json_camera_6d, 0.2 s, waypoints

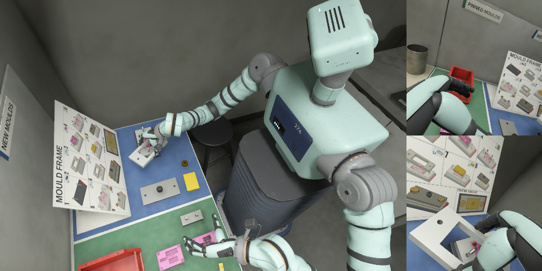R -220 53 907, -17 73 66, -84 -46 29, 70, tips 13 0 105, 17 83 106, 3 82 105. L -7 257 622, -51 -36 78, 79 -55 26, 81, tips 13 10 103, 18 -89 104, 3 -89 105. Base. Camera 1682, 4 -59 -81
{"right": {"position": [-0.220, 0.053, 0.907], "rotation": [-0.514, 0.507, -0.692, -0.840, -0.460, 0.287], "gripper": 0.070, "thumb": [0.013, 0.000, 0.105], "index": [0.017, 0.083, 0.106], "middle": [0.003, 0.082, 0.105]}, "left": {"position": [-0.007, 0.257, 0.622], "rotation": [-0.341, -0.750, -0.566, 0.792, -0.554, 0.257], "gripper": 0.081, "thumb": [0.013, 0.010, 0.103], "index": [0.018, -0.089, 0.104], "middle": [0.003, -0.089, 0.105]}, "base": [0.000, 0.000, 0.000]}

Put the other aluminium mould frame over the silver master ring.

{"right": {"position": [-0.233, 0.023, 0.926], "rotation": [-0.212, 0.619, -0.756, -0.972, -0.211, 0.099], "gripper": 0.055, "thumb": [0.015, 0.033, 0.102], "index": [0.017, 0.062, 0.108], "middle": [0.003, 0.069, 0.105]}, "left": {"position": [-0.007, 0.257, 0.622], "rotation": [-0.342, -0.750, -0.566, 0.792, -0.554, 0.257], "gripper": 0.081, "thumb": [0.013, 0.010, 0.103], "index": [0.018, -0.089, 0.104], "middle": [0.003, -0.089, 0.105]}, "base": [0.000, 0.000, 0.000]}
